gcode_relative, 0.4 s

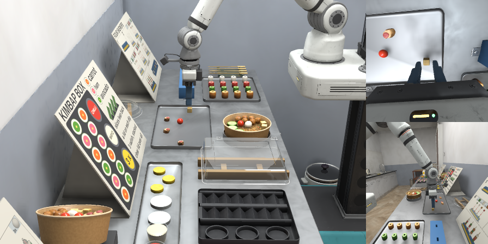R 568 204 49, 1 0 -100, 1 -100 0, 26. Base. Camera 558 1808 664, 2 -92 -40, -100 -2 0

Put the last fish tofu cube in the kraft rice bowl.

G91 G1 X-1.3 Y0.2 Z-6.0 A-0.1 B0.1 C-2.1 S26.1
